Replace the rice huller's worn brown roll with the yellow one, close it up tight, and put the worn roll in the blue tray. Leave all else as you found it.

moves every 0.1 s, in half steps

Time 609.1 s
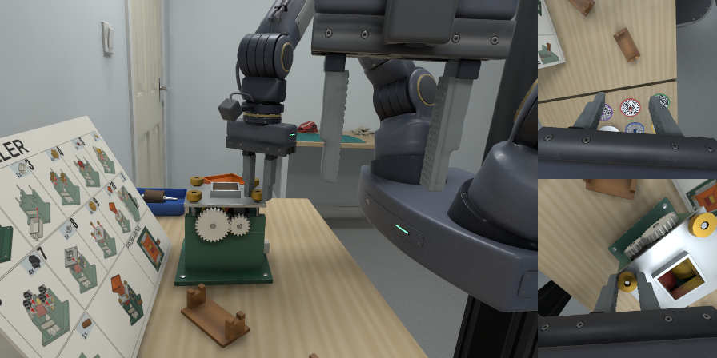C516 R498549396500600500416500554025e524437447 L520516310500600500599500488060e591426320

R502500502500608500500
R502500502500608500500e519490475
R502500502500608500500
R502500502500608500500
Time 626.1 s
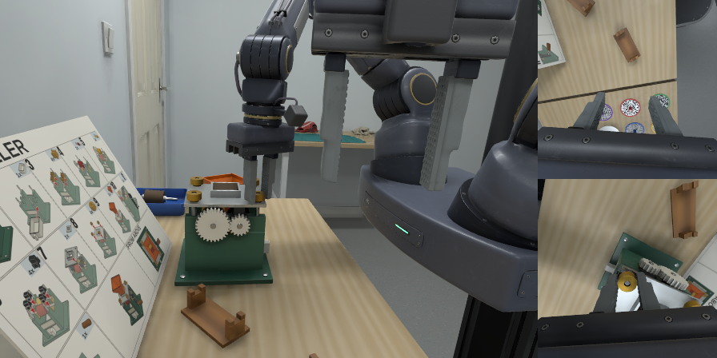C516 R498549396500600500416500445025e517444456 L520516310500600500599500488060e591426320

R502500502500612500500
R502500502500612500500
R502500502500614500500
R502500502500614500500
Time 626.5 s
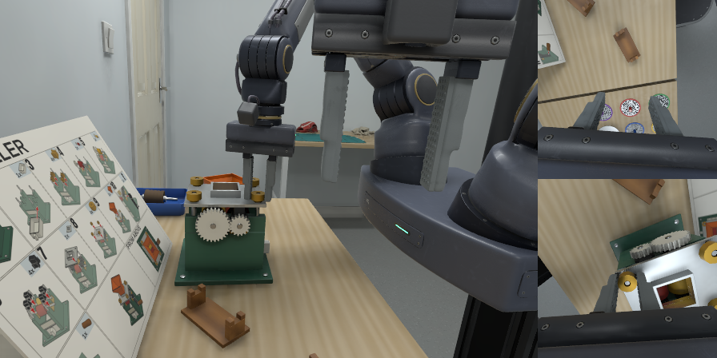C516 R498549396500600500403500525025e522440450 L520516310500600500599500488060e591426320

R502500502500614500500
R502500502500612500500
R502500502500612500500
R502500502500610500500
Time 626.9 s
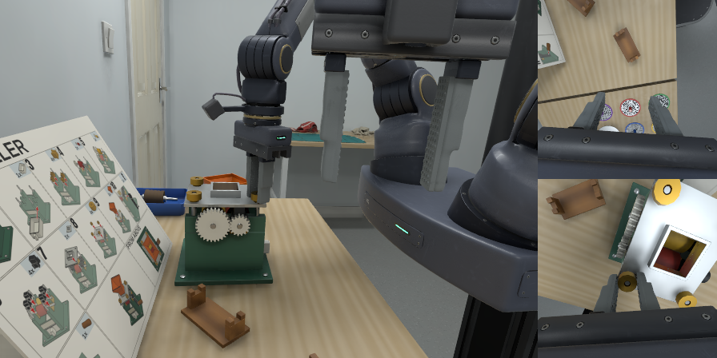C516 R498549396500600500453500588025e527436444 L520516310500600500599500488060e591426320

R502500502500612500500e521490475
R502500502500614500500
R502500502500614500500
R502500502500614500500
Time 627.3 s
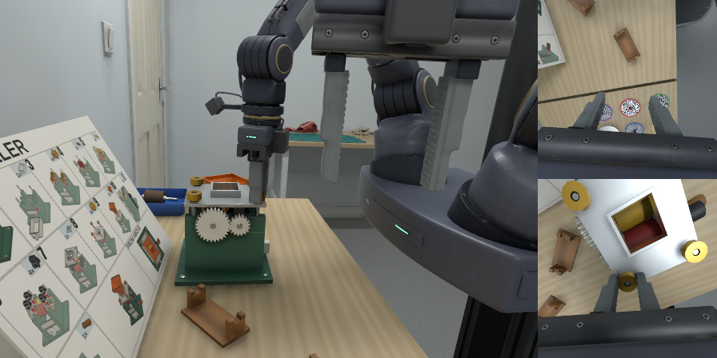C516 R498550396501600500535500594025e532434438 L520516310500600500599500488060e591426320

R502500502500612500500
R502500502500610500500
R502500502500612500500
R502500502500610502500
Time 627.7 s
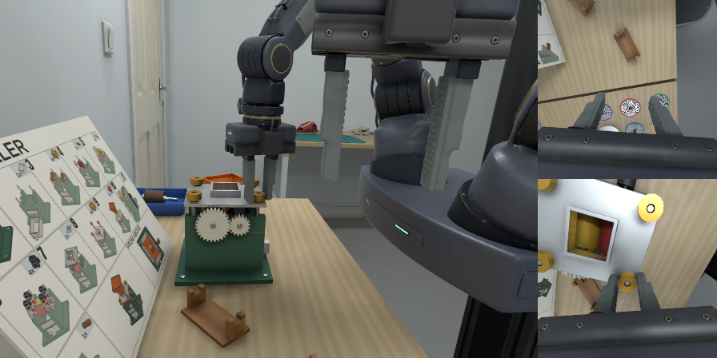C516 R498550396501600500593499538024e537433430 L520516310500600500599500488060e591426320

R502498502500582502500
R502498502500556500500
R502498502500496500500
hold
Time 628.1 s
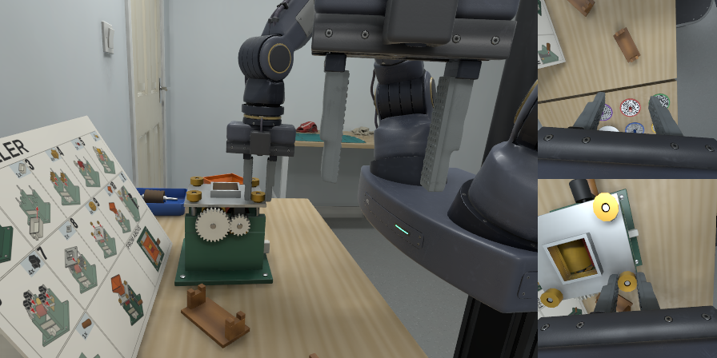C516 R498550396500600500600500504024e540432426 L520516310500600500599500488060e591426320

hold
hold
hold
R502498502500512500500
R502498502500526500500
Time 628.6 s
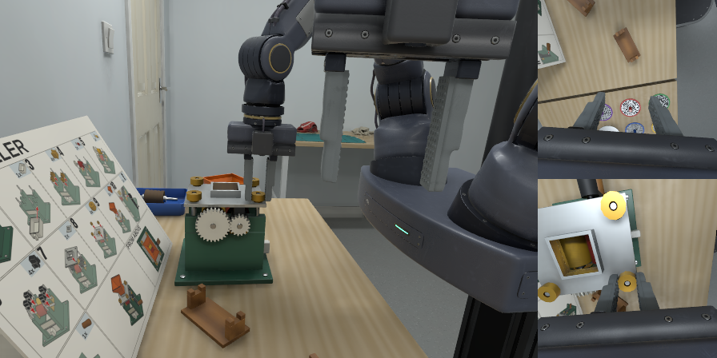C516 R498550396500600500600500506023e540432427 L520516310500600500599500488060e591426320

R502498502500536500500
R502498502500498500500
R502498502500482500500
hold
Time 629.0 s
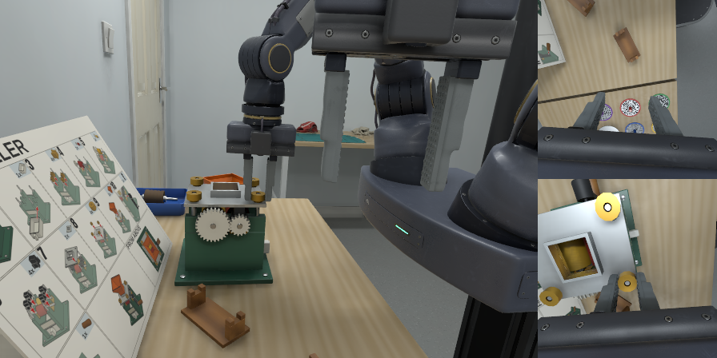C516 R498550396500600500600500502024e540432426 L520516310500600500599500488060e591426320

hold
hold
R502498502500500500512
hold
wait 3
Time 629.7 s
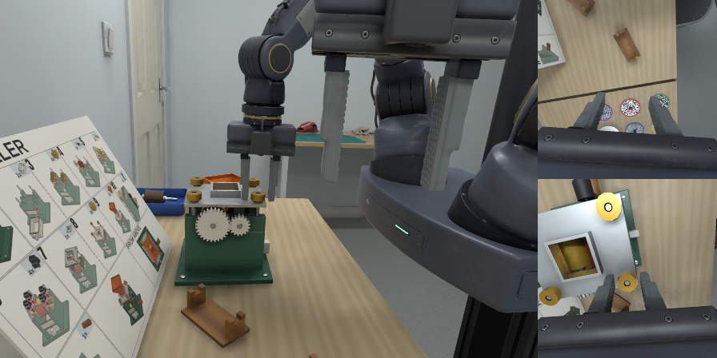C516 R498550396500600500600500502034e540432426 L520516310500600500599500488060e591426320

hold
hold
R500486502500496500500
R502470502500494500540
R500462508498492500540
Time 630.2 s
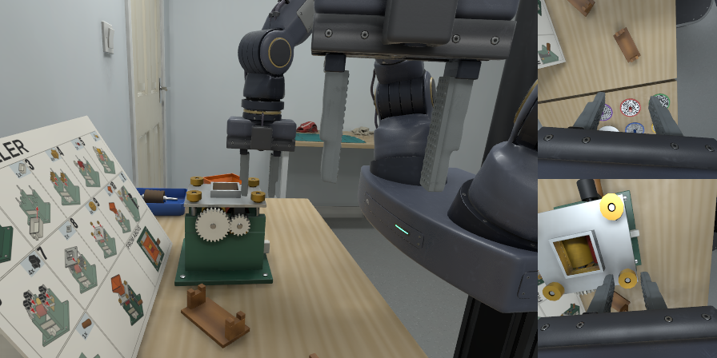C516 R498546396500600500600500504036e542431428 L520516310500600500599500488060e591426320

R497468520498490500540
R488482548500486500540
R481496577500484500540
R475502597500482500540
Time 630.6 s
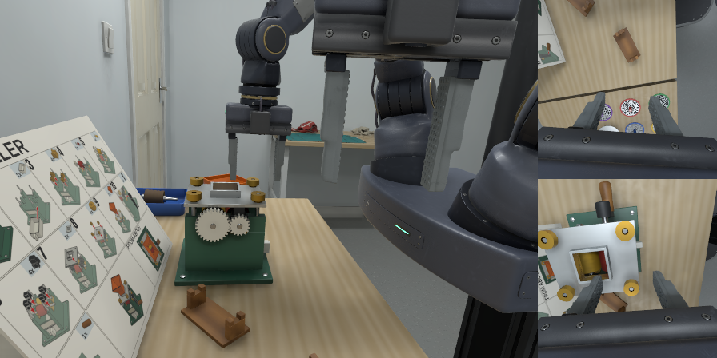C516 R495542405500600500599500514075e542429436 L520516310500600500599500488060e591426320

R472506607500478500535
R472508607500478500500
R472512607500480500500
R474516605502480502500
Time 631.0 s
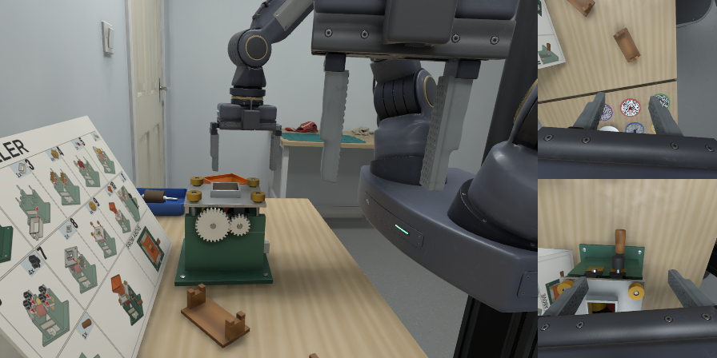C516 R489544427500600499596500529110e538429449 L520516310500600500599500488060e591426320

R474524605502478502500
R474528603500478500500
R472530603500478500500
R474532601500478500500
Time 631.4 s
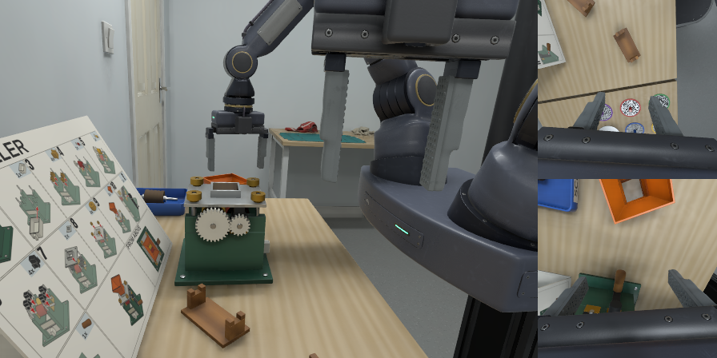C516 R483550450500600499590500544110e532432459 L520516310500600500599500488060e591426320

R474532603500478500500
R474532601500478500500
R475530595502480502500
R481524579502484502500
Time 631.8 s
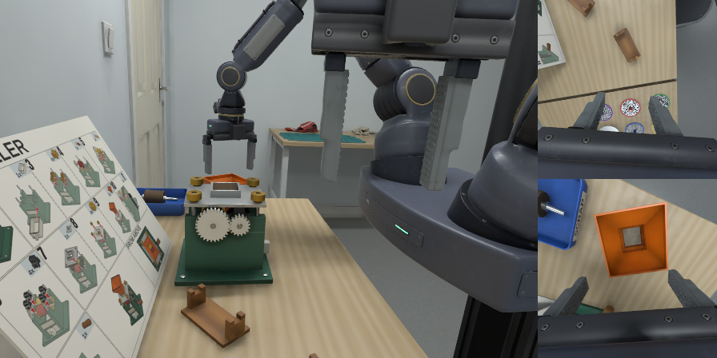C516 R477558471500600500581500558110e526438470 L520516310500600500599500488060e591426320

R488514552500490500500
R493506528500494500500
R498502510
hold
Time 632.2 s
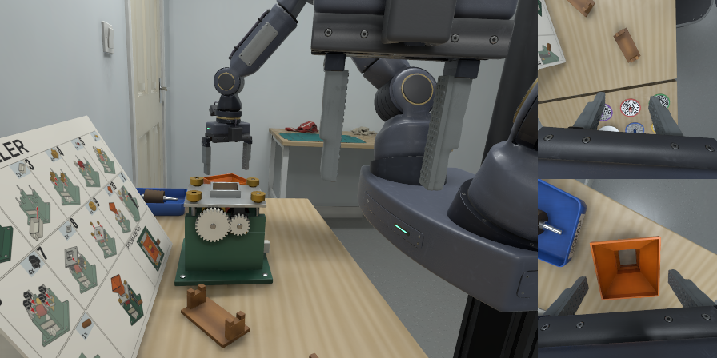C516 R475560479500600500578500562110e524441474 L520515310500600500599500488060e591426320

hold
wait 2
R502498498
R500498496
hold
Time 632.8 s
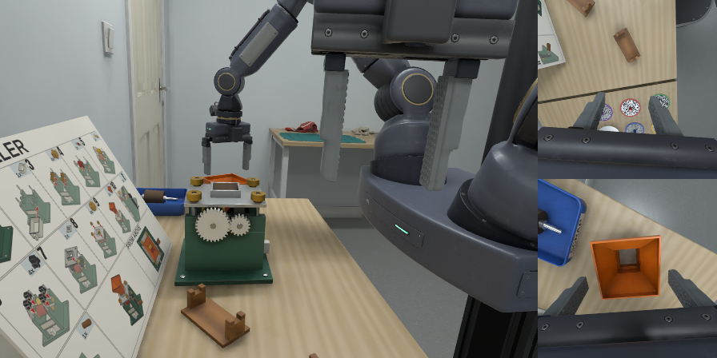C516 R475560478500600500578500562110e524441473 L520516310500600500599500488060e591426320

hold
hold
R504512502
R504528504
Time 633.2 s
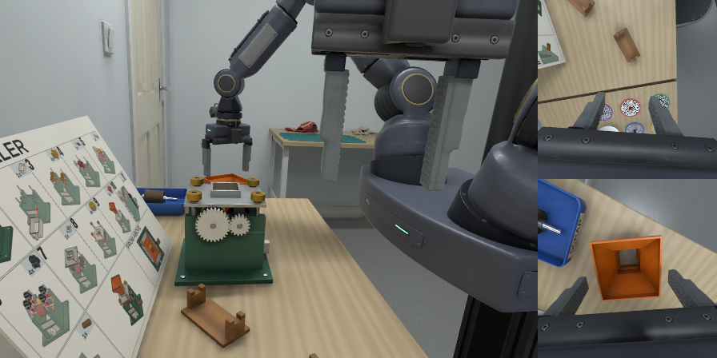C516 R475562478500600500578500562110e524441473 L520516310500600500599500488060e591426320

R502540504
R500544502
R502538500
R502528500
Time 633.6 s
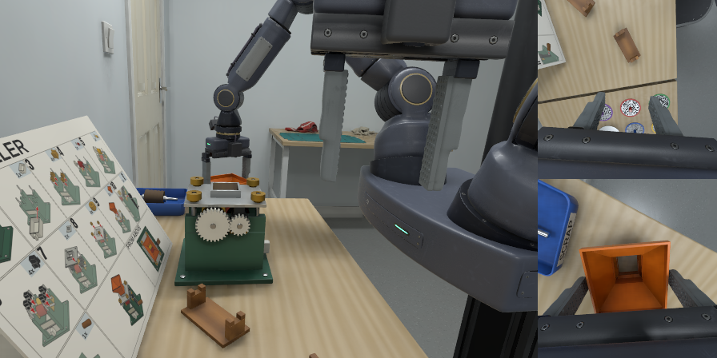C516 R475570478500600500578500562110e518446474 L520516310500600500599500488060e591426320

R502516500
hold
hold
R502498500500500500496
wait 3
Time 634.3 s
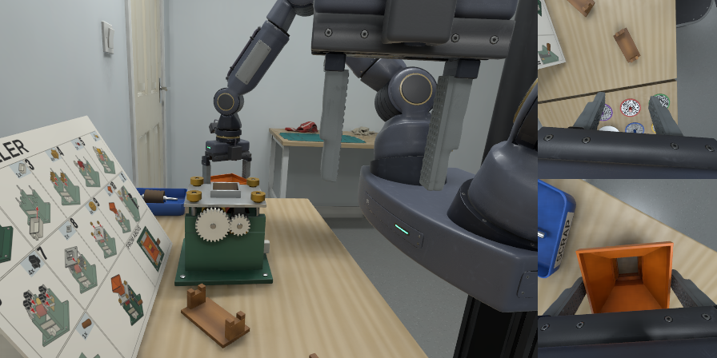C516 R475572478500600500578500562110e517447474 L520516310500600500599500488060e591426320

hold
R502498502500500500496
hold
R502498500500500500496
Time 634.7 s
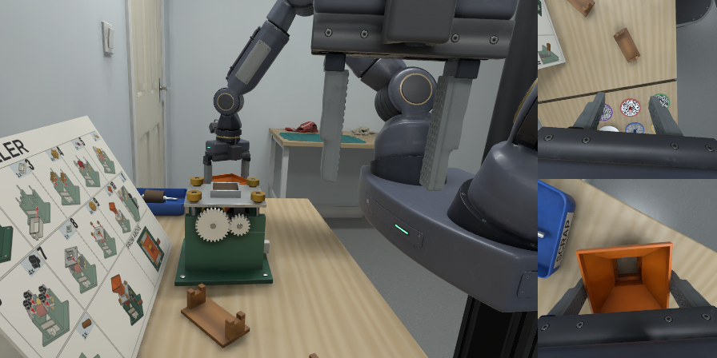C516 R475572479500600500578500562102e517447474 L520516310500600500599500488060e591426320

hold
R502500500500500502496
hold
R500500500500500500500
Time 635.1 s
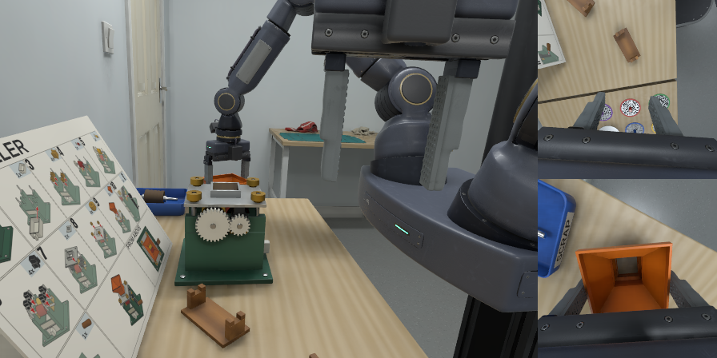C516 R475572479500600500578500562100e517447474 L520515310500600500599500488060e591426320

hold
hold
hold
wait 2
R502482502500498500500
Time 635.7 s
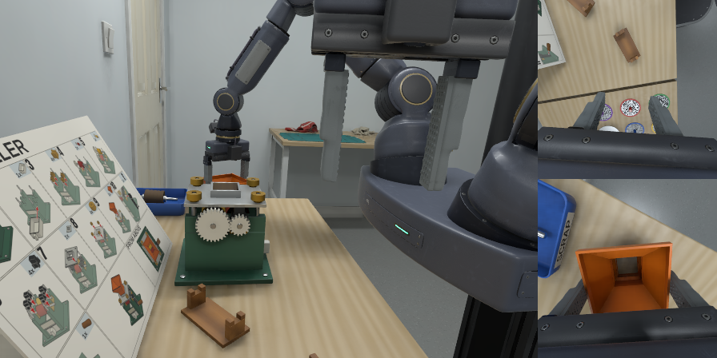C516 R475572478500600500578500562100e517447474 L520516310500600500599500488060e591426320

R502464498500494500500
R503450484500486502500
R507444464500478500500
R508438444500472500500
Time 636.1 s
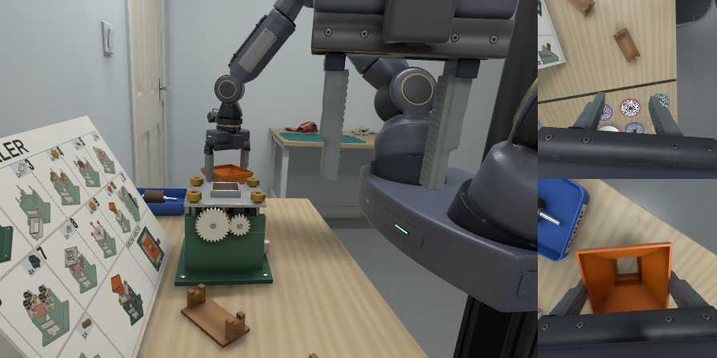C516 R475563475500600500572500570100e523442473 L520515310500600500599500488060e591426320

R507432426500468500500
R511432420500466500500
R511430418500464500500
R511434422500464500500
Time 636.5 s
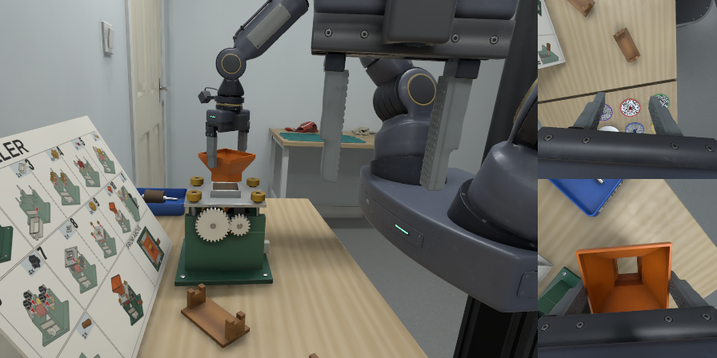C516 R477548458500600500552500585100e532434468 L520516310500600500599500488060e591426320

R509440426500466500500
R509444426500470500500e520486493
R507452430500474500500e514492494
R508464442498480500500e508494490
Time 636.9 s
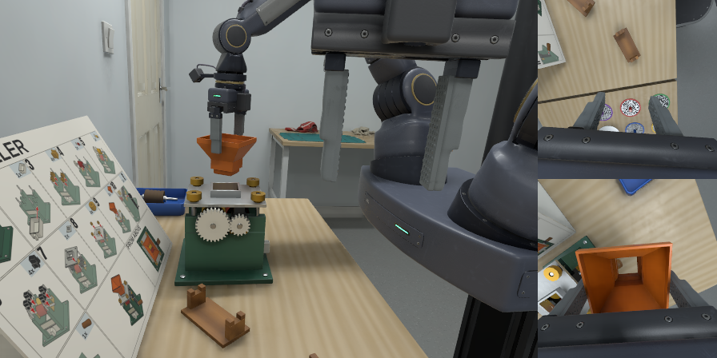C516 R478536443500600500531500595100e537430466 L520516310500600500599500488060e591426320

R506472452498484498500
R508474442500480500500
R509478424500472500500
R513482405500468500500
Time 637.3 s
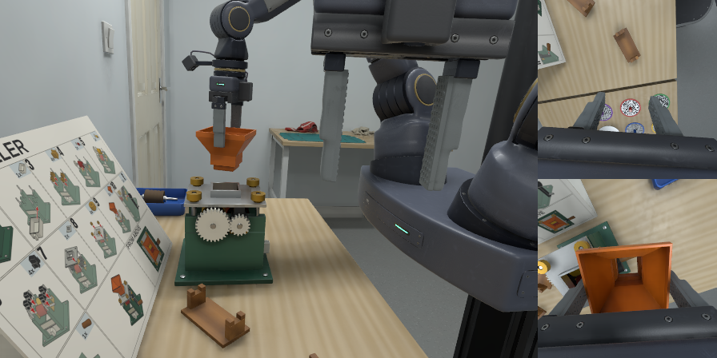C516 R480531429500600500515500599100e537429462 L520516310500600500599500488060e591426320

R512490399500466500500
R512496399500466500500
R511500412498470500500
R508506444498480500500
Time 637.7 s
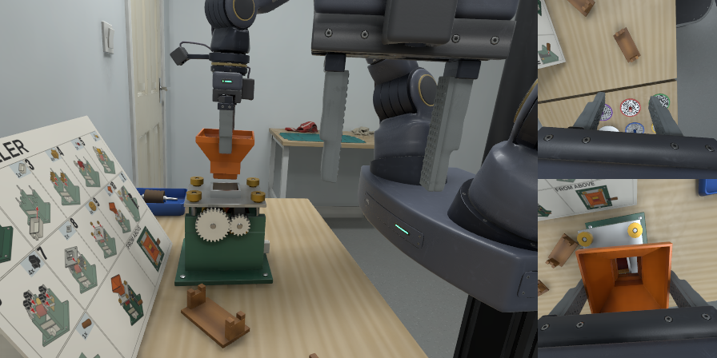C516 R482530408500600500491500600100e533431453 L520516310500600500599500488060e591426320

R505510472498488500500
R504506492500494500500
R502500500
hold
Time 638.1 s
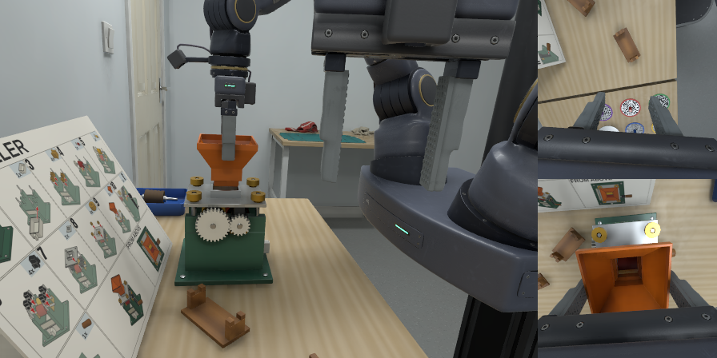C516 R483531404500600500486500599100e531432450 L520516310500600500599500488060e591426320

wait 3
R502500504
R502500506
hold
hold
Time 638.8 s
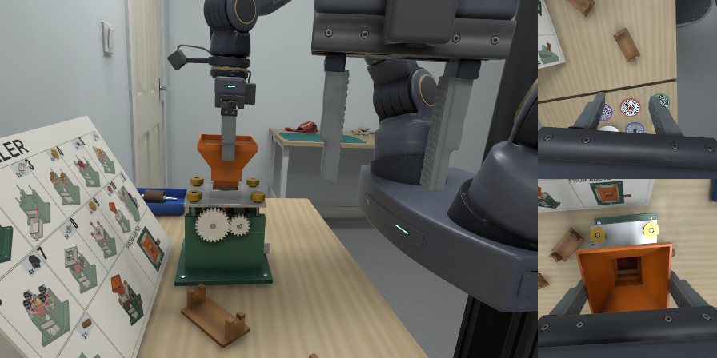C516 R483532405501600500486500599100e531432451 L520516310500600500599500488060e591426320

hold
R500500500
R500504500
R502508502
R502510502
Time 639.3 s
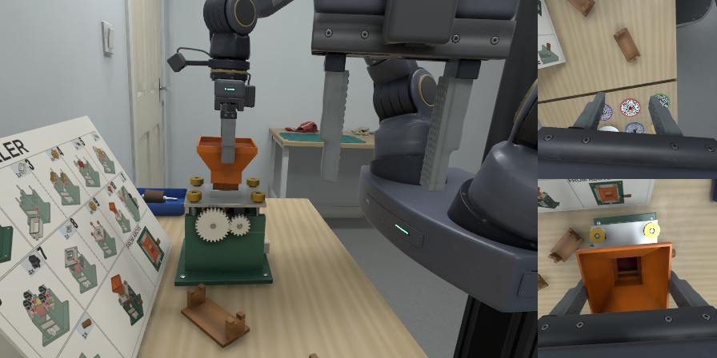C516 R483533405501600500486500599100e531433450 L520516310500600500599500488060e591426320

R502510502
R502510502
R502510502
R502510502
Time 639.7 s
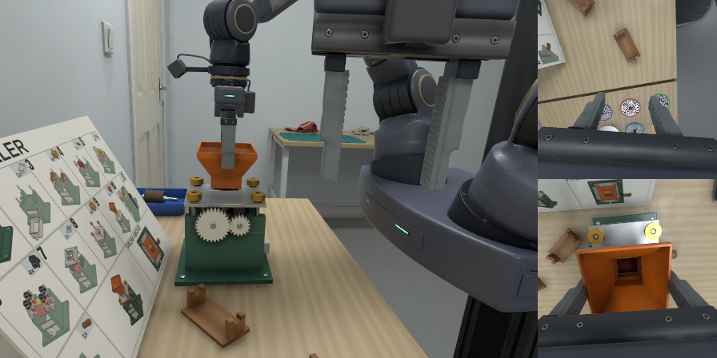C516 R483536405501600500486500599100e530433450 L520516310500600500599500488060e591426320

R502506502
hold
hold
R502502500500500502510
hold
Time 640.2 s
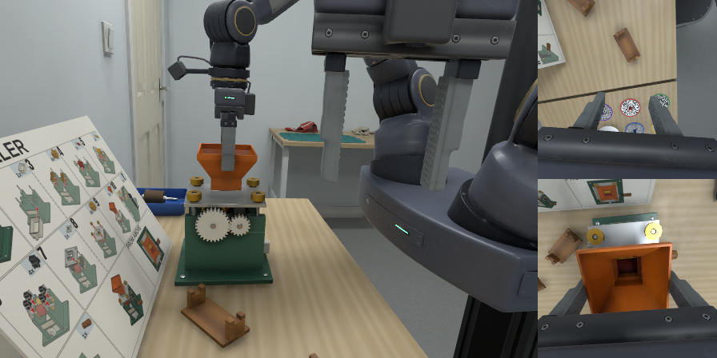C516 R483536405500600500486500599100e530433449 L520516310500600500599500488060e591426320

hold
hold
hold
R502498502
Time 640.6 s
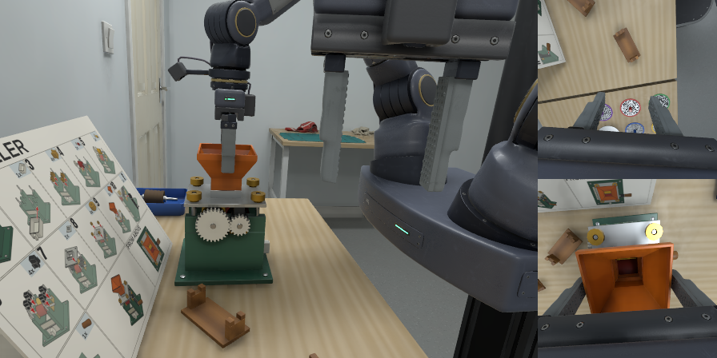C516 R482537405500600500486500599110e530434449 L520516310500600500599500488060e591426320

R502488502
R502474502
R500460502
R502450502
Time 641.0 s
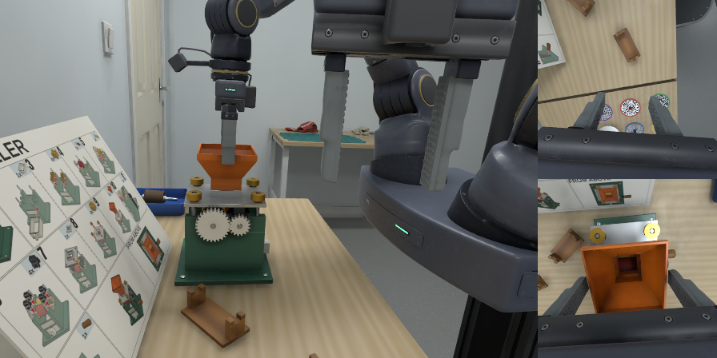C516 R482532405500600500486500599110e532432451 L520516310500600500599500488060e591426320

R508454512
R521460527
R538468549
R550470568
